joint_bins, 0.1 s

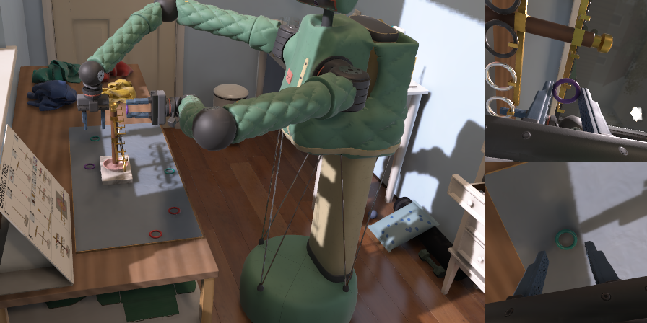R joints 100 39 -114 92 97 -72 -39, 854 -213 66, 0 0 -100, -100 1 0, 52. L joints 91 27 -110 125 -9 -98 16, 743 -26 213, 100 -3 0, 0 0 100, 36. Torso joints 616. Base. Camera 933 1677 973, -30 -82 -49, -95 30 8

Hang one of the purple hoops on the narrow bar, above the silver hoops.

128 128 128 128 128 128 128 120 128 128 128 127 128 130 128 0 128 128 128 128
